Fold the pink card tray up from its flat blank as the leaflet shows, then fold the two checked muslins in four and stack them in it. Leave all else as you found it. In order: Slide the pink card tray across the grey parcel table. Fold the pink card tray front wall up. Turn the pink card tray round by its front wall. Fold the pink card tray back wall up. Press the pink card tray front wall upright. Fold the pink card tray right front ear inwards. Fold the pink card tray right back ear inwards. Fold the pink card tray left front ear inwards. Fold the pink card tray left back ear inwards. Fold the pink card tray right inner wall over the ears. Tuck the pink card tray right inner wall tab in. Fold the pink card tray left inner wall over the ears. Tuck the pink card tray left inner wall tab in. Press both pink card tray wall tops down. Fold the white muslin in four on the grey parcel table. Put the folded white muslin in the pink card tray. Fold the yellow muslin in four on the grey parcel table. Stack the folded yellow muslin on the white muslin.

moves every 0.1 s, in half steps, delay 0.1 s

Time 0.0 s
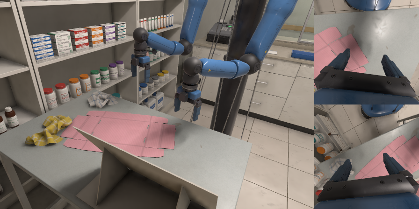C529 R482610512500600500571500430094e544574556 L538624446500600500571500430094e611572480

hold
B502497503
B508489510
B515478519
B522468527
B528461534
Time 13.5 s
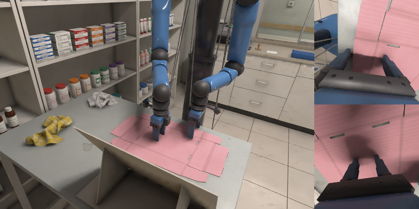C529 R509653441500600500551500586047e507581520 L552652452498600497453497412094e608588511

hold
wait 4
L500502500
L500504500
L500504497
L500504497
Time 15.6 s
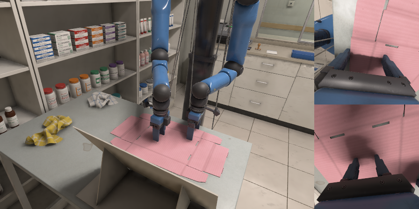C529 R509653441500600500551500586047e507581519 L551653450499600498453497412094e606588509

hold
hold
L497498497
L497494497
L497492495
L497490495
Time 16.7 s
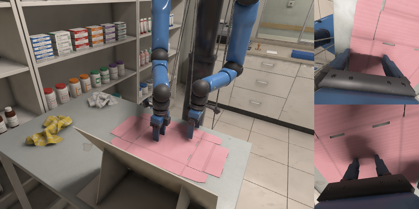C529 R509653441500600500551500586047e507581519 L550649449498600497453497412094e605588509

L498490496
L497492497
L497494497
hold
L501500498
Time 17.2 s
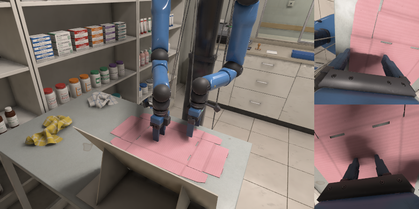C529 R509653441500600500551500586047e507581520 L550647448498600497453497412094e605589508

hold
hold
L497504503
R499512502 L495510509
L493516515
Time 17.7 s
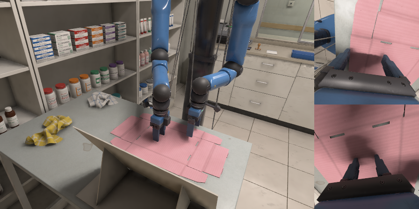C529 R509653441500600500551500586047e507581519 L549648449498600497453497412094e605589509

R499514502 L492518516
L493516512
R499516502 L496514507
L497512503
R499518502 L498510499
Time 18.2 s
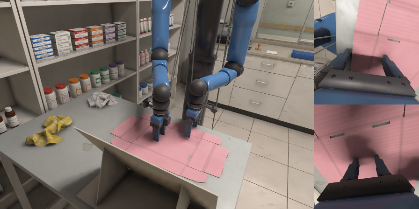C529 R509653441500600500551500586047e507581519 L548652452498600497453497412094e606588509

L500508497
L500506497
hold
hold
hold
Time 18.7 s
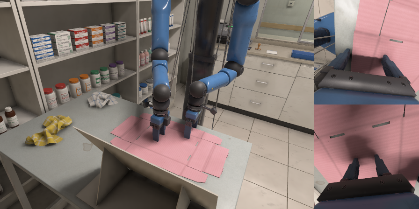C529 R509653441500600500551500586047e507581519 L548653452498600497453497412094e606588509

L497500495
hold
L496500492
L495500491
L495500491
L495500491
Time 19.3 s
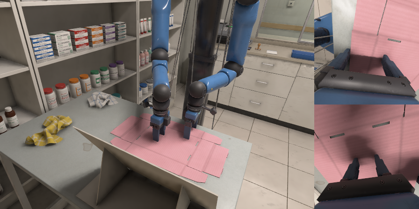C529 R509653441500600500551500586047e507581519 L547653451498600497453497412094e605589508

L495496491
L495490491
L493488489
R500520503 L493486489
L493484489
